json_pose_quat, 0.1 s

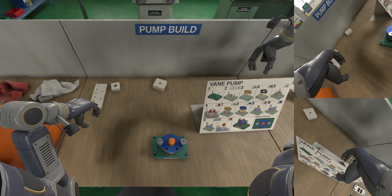R 549 -488 326, -47 -2 -88, 88 5 -47, 50, tips 15 14 124, 24 79 125, 6 79 125, -10 41 66, -21 39 59. L 354 224 233, 0 0 -100, -90 43 0, 39, tips 15 -20 124, 24 -74 126, 6 -73 126, -10 -40 66, -21 -39 60. Base. Head 0 53. Camera 108 -1 706, 60 0 -80, 0 -100 0
{"right": {"position": [0.549, -0.488, 0.326], "rotation": [0.169, -0.665, -0.705, 0.177], "gripper": 0.050, "thumb": [0.015, 0.014, 0.124], "index": [0.024, 0.079, 0.125], "middle": [0.006, 0.079, 0.125], "ring": [-0.010, 0.041, 0.066], "little": [-0.021, 0.039, 0.059]}, "left": {"position": [0.354, 0.224, 0.233], "rotation": [0.001, -0.536, 0.844, -0.001], "gripper": 0.039, "thumb": [0.015, -0.020, 0.124], "index": [0.024, -0.074, 0.126], "middle": [0.006, -0.073, 0.126], "ring": [-0.010, -0.040, 0.066], "little": [-0.021, -0.039, 0.060]}, "base": [0.000, 0.000, 0.000], "head": [-0.001, 0.926]}

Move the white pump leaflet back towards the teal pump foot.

{"right": {"position": [0.558, -0.490, 0.307], "rotation": [0.166, -0.666, -0.706, 0.177], "ring": [-0.010, 0.041, 0.065]}, "left": {"position": [0.354, 0.224, 0.234]}}
